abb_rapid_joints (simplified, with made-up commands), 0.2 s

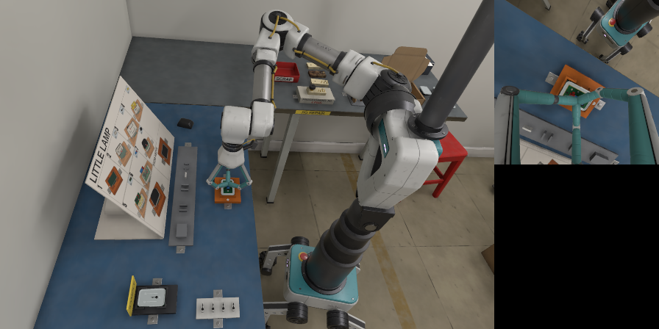R joints 104 29 -108 126 88 -74 -6, 456 -14 18, 0 0 -100, -22 97 0, 0, tips 0 -5 167, 5 3 168, -6 3 168. Torso joints 293. Base. Camera 393 627 864, 1 -67 -74, -98 -15 12
MoveAbsJ [104.2,28.8,-108.3,126.4,88.3,-74.4,-6.4], v10, fine, tool0;
g_MoveTo 0.0;
Set_thumb [0.0,-4.7,166.9];
Set_index [5.2,3.1,167.7];
Set_middle [-5.6,2.8,167.6];
Set_torso [292.6];
Set_base [0.0,0.0,0.0];

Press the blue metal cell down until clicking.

MoveAbsJ [102.7,28.6,-109.4,126.0,86.6,-73.6,-6.4], v40, fine, tool0;
Set_thumb [0.0,1.3,162.9];
Set_index [-3.8,-1.9,162.7];
Set_middle [3.3,-2.2,162.6];
Set_base [-0.1,0.1,0.0];
